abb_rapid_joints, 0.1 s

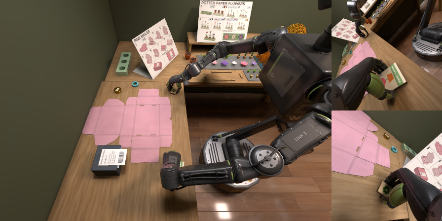R joints 47 41 -63 98 22 -78 72, 545 -232 797, 2 -3 -100, 94 -34 3, 34, tips 16 21 124, 21 70 125, 4 70 125, -13 68 122, -28 67 110. L joints 70 31 -78 31 117 -83 -110, 564 288 796, 4 -1 -100, 20 98 0, 66, tips 15 -6 125, 21 -87 125, 4 -88 125, -13 -87 122, -27 -84 109. Torso joints 405. Base. Camera 619 548 1533, -2 -63 -77, -100 0 2
T_ROB_R: MoveAbsJ [47.1,41.2,-63.0,97.8,21.9,-77.6,72.4], vmax, fine, tool0;
T_ROB_R: g_MoveTo 34.4;
T_ROB_R: Set_thumb [15.6,20.8,124.2];
T_ROB_R: Set_index [21.0,70.2,125.3];
T_ROB_R: Set_middle [4.0,70.2,124.9];
T_ROB_R: Set_ring [-12.7,68.3,121.9];
T_ROB_R: Set_little [-27.6,67.5,109.7];
T_ROB_L: MoveAbsJ [69.6,31.3,-78.5,31.3,117.3,-83.4,-109.8], vmax, fine, tool0;
T_ROB_L: g_MoveTo 65.8;
T_ROB_L: Set_thumb [15.2,-6.3,124.5];
T_ROB_L: Set_index [21.1,-86.6,125.5];
T_ROB_L: Set_middle [3.9,-87.6,125.4];
T_ROB_L: Set_ring [-12.6,-86.8,121.7];
T_ROB_L: Set_little [-27.4,-84.1,109.0];
Set_torso [405.1];
Set_base [0.0,0.0,0.0];

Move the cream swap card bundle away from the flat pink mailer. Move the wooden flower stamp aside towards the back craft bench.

T_ROB_R: g_MoveTo 18.7;
T_ROB_R: Set_thumb [15.6,36.8,121.2];
T_ROB_R: Set_index [21.0,62.2,124.3];
T_ROB_R: Set_middle [4.0,67.0,124.0];
T_ROB_R: Set_ring [-12.6,66.4,121.2];
T_ROB_R: Set_little [-27.5,66.8,109.6];
T_ROB_L: g_MoveTo 50.8;
T_ROB_L: Set_thumb [15.6,-21.2,124.3];
T_ROB_L: Set_index [21.0,-78.2,125.3];
T_ROB_L: Set_middle [3.9,-83.6,124.4];
T_ROB_L: Set_ring [-12.6,-85.2,121.7];
T_ROB_L: Set_little [-27.4,-83.1,109.0];
